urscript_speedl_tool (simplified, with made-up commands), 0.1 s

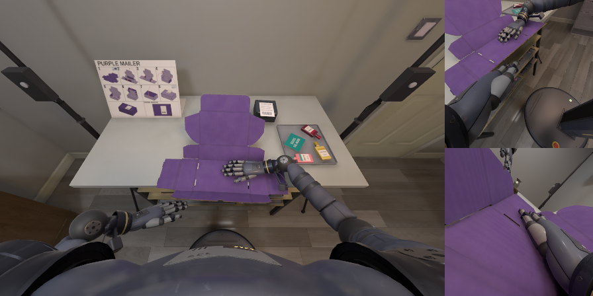R 85 680 301, -46 89 0, -89 -46 0, 29, tips 56 104 74, 25 143 97, 6 153 100, -18 145 97, -39 123 85. L -192 587 63, 33 87 -36, -60 -10 -79, 30, tips 55 -104 74, 27 -144 97, 5 -153 102, -18 -144 98, -41 -121 87. Base. Head 0 54. Camera 919, 0 81 58, 100 0 0

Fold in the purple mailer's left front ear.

right: speedl(in_tool([-0.006, -0.001, 0.002, 0.00, 0.01, 0.04]), a=5)
right: rq_move(184)
right: set_thumb([0.000, 0.000, 0.000])
right: set_index([0.000, 0.000, 0.000])
right: set_middle([0.000, 0.000, 0.000])
right: set_ring([0.000, 0.000, 0.000])
right: set_little([0.000, 0.000, 0.000])
left: speedl(in_tool([-0.002, 0.031, -0.041, -0.45, 0.44, -0.46]), a=5)
left: rq_move(176)
left: set_thumb([0.000, 0.000, 0.000])
left: set_index([0.000, 0.000, 0.000])
left: set_middle([0.000, 0.000, 0.000])
left: set_ring([0.000, 0.000, 0.000])
left: set_little([0.000, 0.000, 0.000])
set_base([0.000, 0.000, 0.00])
set_head([0.00, 0.00])
